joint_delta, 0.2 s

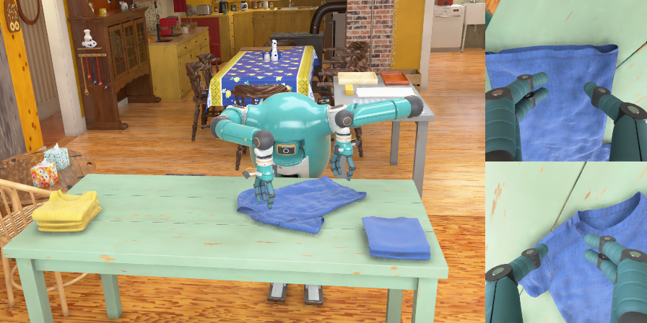R joints 128 33 -80 52 98 -94 -165, 646 -38 869, 0 0 -100, -85 -53 0, 47, tips 0 -33 146, 12 32 147, -12 32 146. L joints 124 96 -78 139 -72 86 110, 363 245 865, -1 1 -100, 77 64 -1, 47, tips 0 33 146, 12 -32 147, -12 -32 147. Torso joints 325. Base. Camera 2312 185 1661, -92 -17 -35, -16 99 -4

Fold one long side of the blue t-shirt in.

R499498500495500501496501t500501500i500499500m500499500 L500496499497499500501501t500499500i500500500m500500500 B498501500
